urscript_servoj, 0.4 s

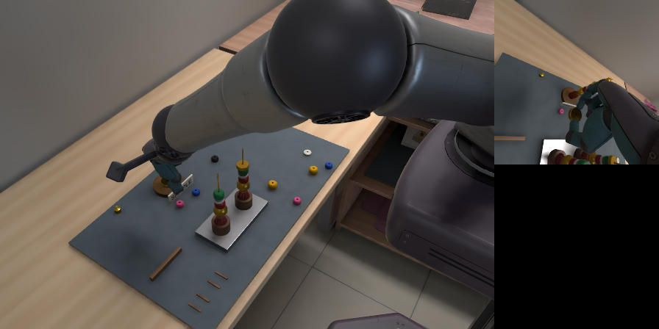R joints -67 67 -48 99 30 14 35, 542 191 912, -5 -13 -99, 95 -30 0, 11, tips 18 28 107, 17 64 109, 6 45 63, -10 42 56, -22 41 51. Torso joints 800. Base. Camera 60 566 1512, 45 -58 -68, -79 -61 -1
servoj([-1.1756, 1.1656, -0.8411, 1.7268, 0.5179, 0.2515, 0.6036])
rq_move(225)
set_thumb([0.018, 0.028, 0.107])
set_index([0.017, 0.064, 0.109])
set_middle([0.006, 0.045, 0.063])
set_ring([-0.010, 0.042, 0.056])
set_little([-0.022, 0.041, 0.051])
set_torso([0.800])
set_base([0.000, 0.000, 0.0000])

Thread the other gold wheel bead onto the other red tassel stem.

servoj([-1.3876, 1.1103, -1.0450, 1.9423, 0.5311, 0.4697, 0.8633])
rq_move(255)
set_thumb([0.018, 0.034, 0.104])
set_index([0.019, 0.056, 0.105])
set_middle([0.007, 0.044, 0.063])
set_ring([-0.010, 0.042, 0.057])
set_little([-0.021, 0.041, 0.051])
